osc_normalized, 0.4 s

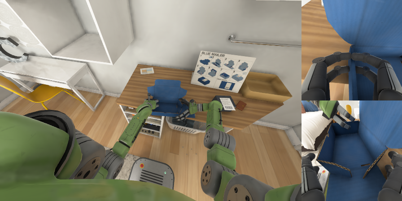R 564 -115 32, 1 91 -41, 100 -2 -3, 126, tips 19 -92 135, 18 92 135, -18 92 135, -18 -92 135. L 577 93 50, 78 -2 -63, 7 -99 11, 0, tips 19 6 127, 18 -8 128, -18 -11 130, -18 12 129. Base. Camera 96 -32 730, 57 17 -80, 24 -97 -3

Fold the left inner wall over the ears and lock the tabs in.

[0.008, 0.000, -0.005, 0.000, 0.000, 0.000, -0.99, 0.000, 0.000, 0.000, 0.000, 0.000, 0.000, 0.000, 0.000, 0.000, 0.000, 0.000, 0.000, 0.024, -0.008, 0.156, 0.000, 0.000, 0.000, 1.00, 0.002, -0.043, -0.029, 0.000, 0.073, -0.048, 0.000, 0.074, -0.050, 0.000, -0.071, -0.046, 0.000, 0.000, 0.000]
